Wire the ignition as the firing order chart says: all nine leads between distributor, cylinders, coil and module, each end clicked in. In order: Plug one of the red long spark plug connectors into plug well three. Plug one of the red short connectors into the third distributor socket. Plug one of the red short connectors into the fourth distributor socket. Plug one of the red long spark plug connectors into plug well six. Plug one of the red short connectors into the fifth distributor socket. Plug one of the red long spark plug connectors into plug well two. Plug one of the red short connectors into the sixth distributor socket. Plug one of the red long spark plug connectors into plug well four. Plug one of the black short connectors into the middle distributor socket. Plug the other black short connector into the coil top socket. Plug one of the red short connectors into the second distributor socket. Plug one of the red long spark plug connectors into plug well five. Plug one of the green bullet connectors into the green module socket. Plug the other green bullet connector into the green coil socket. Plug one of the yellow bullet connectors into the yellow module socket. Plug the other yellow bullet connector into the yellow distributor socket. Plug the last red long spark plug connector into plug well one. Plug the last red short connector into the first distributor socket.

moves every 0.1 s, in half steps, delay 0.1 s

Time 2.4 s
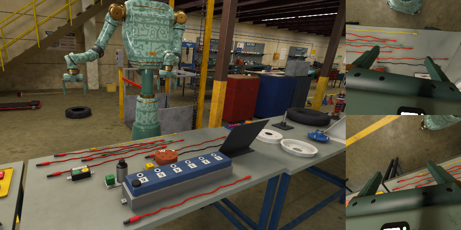C518 R347578580501600499593500537110e361511650 L496566604501600500593499537110e508517676

hold
Le522498495
L498498500e558494488
Le581488479
L500500500e587480472
Le585472467
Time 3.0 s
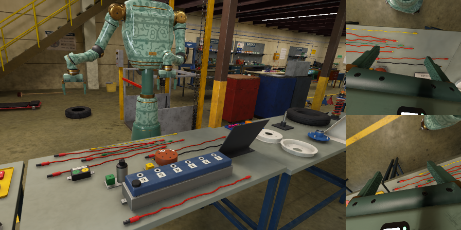C518 R347578580501600499593500537110e361511650 L496566604501600500593499537110e518515673

L500500502500502502500e580464461
Le572458457
L498498502e566452453
Le558446450
L500500500e550442448
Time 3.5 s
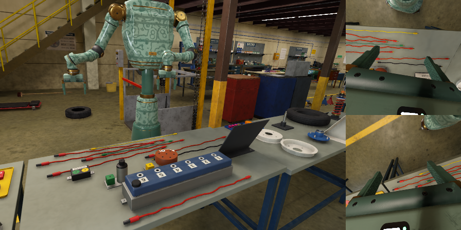C518 R347578580501600499593500537110e361511650 L496566604501600500593499536110e538506662

L500500500e540438446
L500500502502500502500e532436447
L498498502e522432445
Le514430445
L498498502e506430446
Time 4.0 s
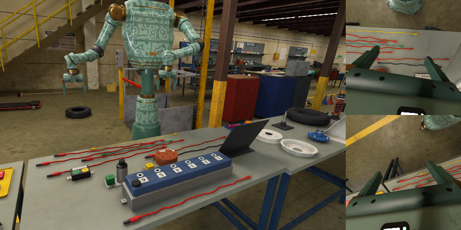C518 R347578580501600499593500537110e361511650 L496567604501600500593499537110e548489648

L500500502e498430448
Le488428448
Le482438457
L500498502502500500500
hold
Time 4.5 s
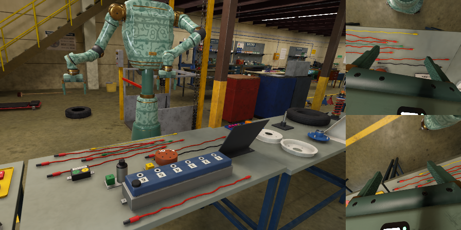C518 R347578580501600499593500537110e361511650 L496566604501600500593500537110e547471635

hold
R502496500 L502498500
R502488496502498500500 L504490498498504500500
R502476490502494502500 L506478496496508498500
R505456482504490504500 L510460492492512496500
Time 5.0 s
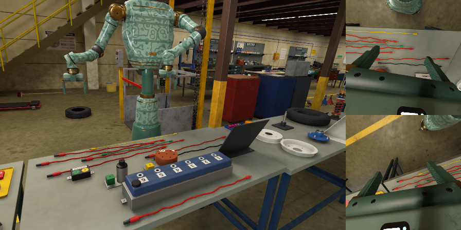C518 R347576579501600500592499538110e361511649 L497565604501600499594500535110e547469634

R509436472508486504500 L514442489490518496500
R511418464510482504500 L519426485488522496500e528442499
R512408459512480506500 L521418483486526497500e532434503
R512404457512478508500 L521416483484528499500
R512404455510478508500e471464433 L521414483484528499500
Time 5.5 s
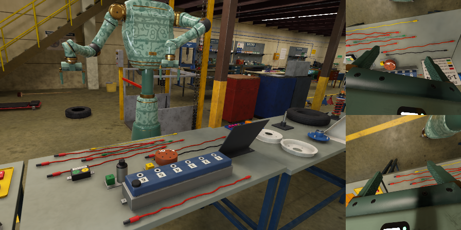C518 R350556570495600508585500552110e359508640 L501547600502599488599500516110e554456634

R512402455510478508500e439434432 L521414483484526499500
R512404455510478508500e417402429 L521414483484526499500
R512404457510480508500e421382427 L521414481486526501500
R512404457508482506500e441376426 L521412481486528501500
R514404457508484504500e465384431 L521414481484528503500
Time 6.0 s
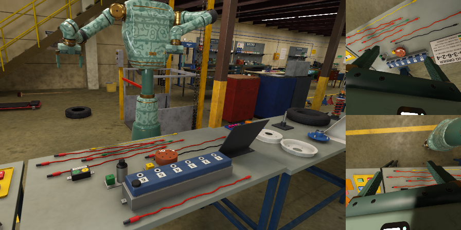C518 R353530558484598515572501569110e343488621 L506523595497596473600500490110e564441641

R514402459506488504500e483396437 L523414481484526503500
R512402459504490504500e500412444 L523414481484526505500
R512402459504490504500e512424447 L521412481484528505500
R514402457502492502500e520432449 L519412481484528505500
R514402457502492502500e524434453 L519412481486528507500
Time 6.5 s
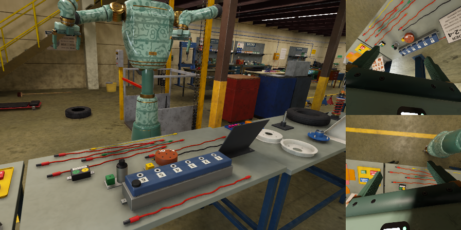C518 R357504547478596519564500577110e340461604 L512499590485591461593500464110e574430654

R514402457502490504500e530428453 L521412479486528509500
R516406457502490504500e534424457 L521414479486526509500
R514412461502492504500e536428460 L519422481486524507500
R513422467502492504500e537436470 L515432485488522506500
R507444478e527454481 L510452490492516504500
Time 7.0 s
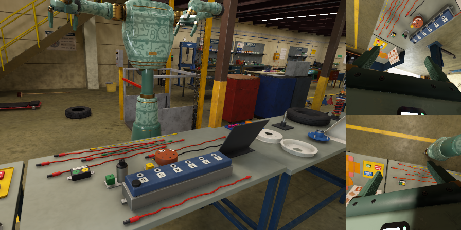C518 R361479536473594519558499582110e348442592 L518476585469584455582500443110e580426665

R504466488500498502500e516472491 L506472494496508504500
R500486494500498502500e510486494 L502486498498504502500
hold
R500500502
hold
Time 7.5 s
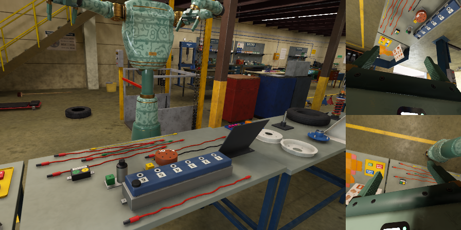C518 R362473533472594519556500583110e353435589 L519470584464582455578500438110e581426667

hold
B500497504
B501492511
B502486520
B503481528
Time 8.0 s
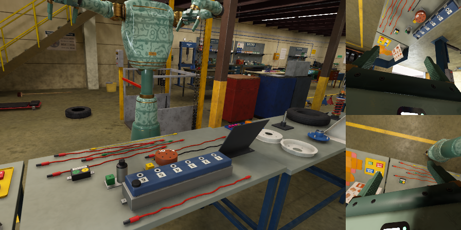C518 R364473530471594518554500584110e352435587 L520470585465582454580500439110e579426668

B505475535
B506470542
B506466549
B507462555
B508458560
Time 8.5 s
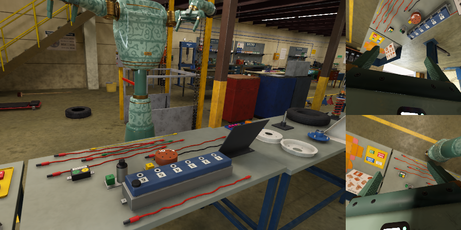C518 R374473509469594514540500592110e354435566 L520471587473582449588500453110e568426679

B509455564
B510452568
B510450572
B510449574
B511448574
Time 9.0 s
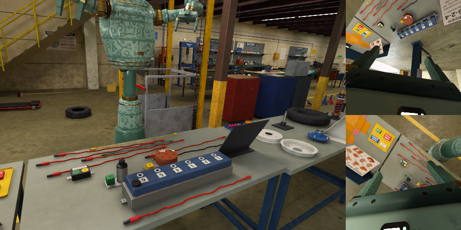C518 R399473479466594505515500599110e365435530 L520470591486582444597500477110e544426692

B511447575
B511449574
B510450573
B510451569
B509453566
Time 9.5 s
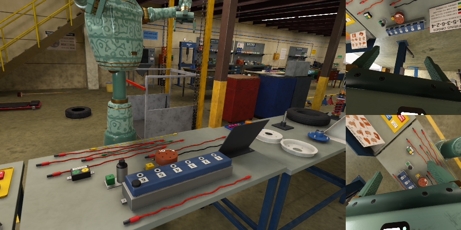C518 R434473455466594496487500599110e388435494 L519470596503582442600500504110e514426700

B509456563
B508460558
B507464552
B505468546
B505473539
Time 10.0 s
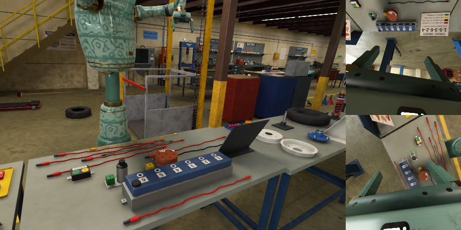C518 R466473443468594489466500594110e413435471 L518470600515582445596500526110e489426699

B504478531
B503483523
B501489515
B500495508
hold
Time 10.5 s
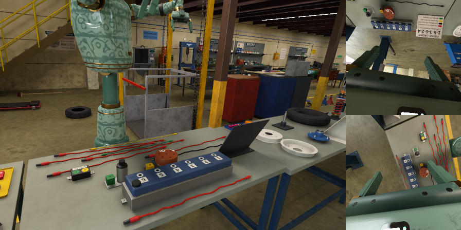C518 R480474440469594486457500590110e426435462 L517471601520582446594500535110e477426697

hold
hold
R500500498
hold
hold
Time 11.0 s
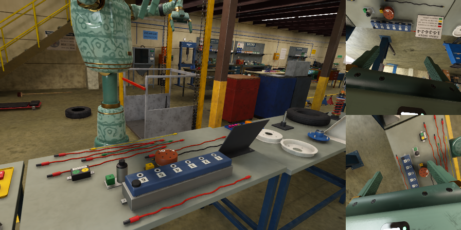C518 R480473441469594485457500590110e427435461 L517471602520582446594500535110e476426697

hold
hold
hold
R500506500 L500506500e502512500
R500514498e498504500 L500514498e502526500
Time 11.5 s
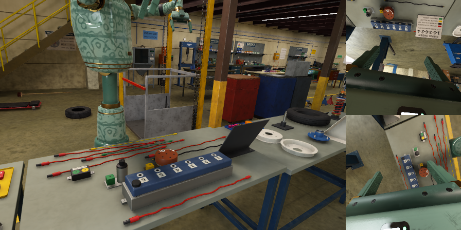C518 R480473441469594485457500590110e427435461 L517471602520582446594500535110e476426697

R498522500e496508500 L500522500e502538502
R498530500e498518500 L498530502e502546502
R498538502e498528500 L498536502e502552502
R500544502e500536500 L500544500e502556500
R500550500e498542500 L500552500e504560500
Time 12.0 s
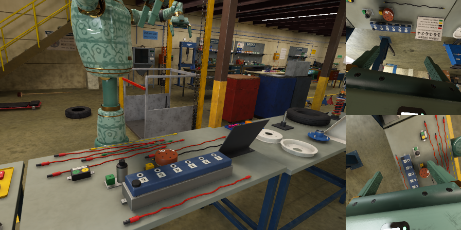C518 R480482441469594485457500590110e426439461 L517479602520582446594500535110e477437698

R500552498e498542498 L500552500e502558502
R498540498e498534500 L498538500e502544500
R498538502e498534500 L498538500e500544500
R498540502e500540500 L498542500e502550500
R500538502e500538500 L498540500e502548500
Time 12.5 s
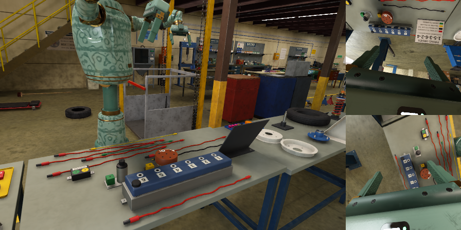C518 R480495441469594485457500590110e426450461 L517492602520582446594500535110e478451698

R500536500e500534500 L500536500e500542500
R500538500e500536500 L500538500e500544500
R498542500e500540500 L500542500e502548500
R498540500e500540500 L498540500e502548500
R500540500e500540500 L498540502e502548500
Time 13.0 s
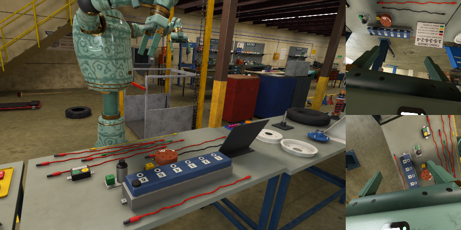C518 R480506441469594485457500590110e426460461 L517503602520582446594500535110e478464697

R500540500e500538500 L500540502e500546500
R500542500e500540500 L500542500e502546500
R498544500e500542500 L498544500e502548500
R498542500e500542498 L498542500e502550500
R498538500e500538498 L500540500e502546500
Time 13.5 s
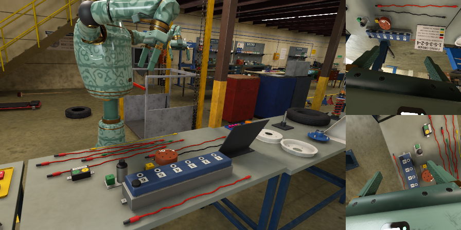C518 R480518441469594485457500590110e426471461 L517515602520582446594500535110e478477698

R500532502e500532500 L500532500e502538500
R500536502e500534500 L500536500e502542500
R500540500e500538500 L498540500e502546500
R500544500e500542498 L498544500e502548500
R498538500e500538498 L500536500e502542502
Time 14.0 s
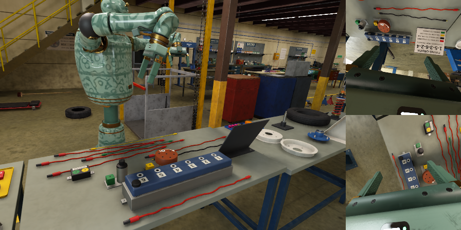C518 R480528441469594485457500590110e426482461 L517526602520582446594500535110e479489698

R498538500e500538498 L500538500e502546500
R498536500e500536498 L498538502e502546500
R500534500e500532498 L498534502e504542502
R500532500e500532498 L500532500e504538500
R498530502e500530498 L500530500e504536500
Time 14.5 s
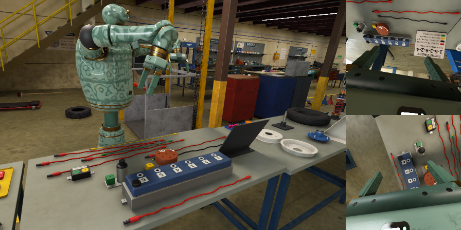C518 R480538440469594485457500590110e426492460 L517536602520582446594500535110e480501698

R498522502e500526500 L498522500e504534500
R498512500e500518500 L498512500e504526500
Le502514500
hold
hold
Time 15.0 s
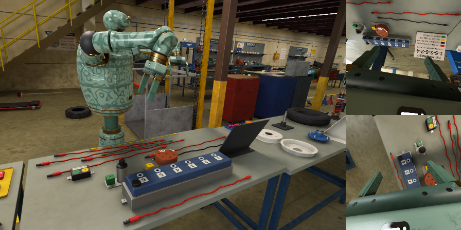C518 R480542441469594485457500590110e426497460 L517540602520582446594500535110e481509698

hold
hold
R500504500 L500504500
R500510500e500508500 L498510500e500512500
R500518500e500516498 L498518500e502524502
R498528500e500524498 L500528500e502532500
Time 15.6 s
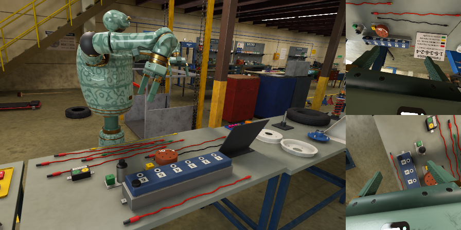C518 R480544441469594485457500590110e426498460 L517541602520582446594500535110e481510697

R500536500e500532498 L500536500e504538502
R500542500e500540498 L500542502e504546502
R500548500e500546496 L500548502e506552502
R500552500e500550496 L500552500e506554502
R500548500e500548496 L500548500e506552500
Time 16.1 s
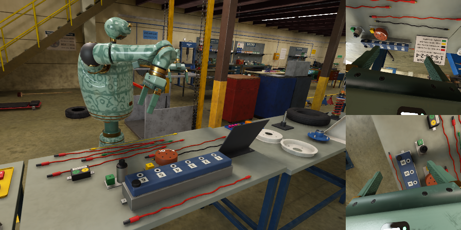C518 R480556441469594485457500590110e426507459 L517553602520582446594500535110e482521698

R500542500e500544496 L500544500e506548502
R500540500e500542496 L500542500e506544502
R498542500e502542496 L498542500e506546502
R498542500e500542496 L498542500e506546502
R500540502e502542496 L500540500e508544502
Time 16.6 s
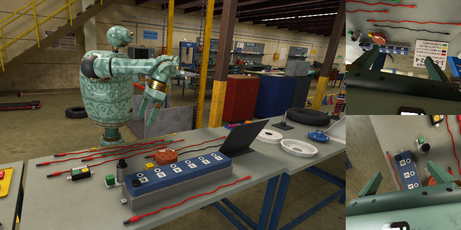C518 R480568440469594485457500590110e426520458 L517565602520582446594500535110e484535698

R500542502e502544496 L500540500e508544502
R500544500e502546496 L500544500e508548502
R500544500e502546494 L500544502500500502500e508548502
R498540500e502544496 L500542502e508544502
R498542500e502544496 L498542500e508544502
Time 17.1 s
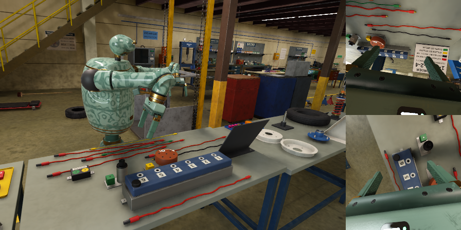C518 R481580441469594485457500590110e426532457 L517577602520582446593501535110e486547699

R500540500500500502500e502544496 L498540500e508544502
R500538500e502540496 L500538500e508540502
R500536502e500538496 L500536500e508538502
R498534500e500538496 L498534500e508538502
R498534500e500538496 L498534500e508538502
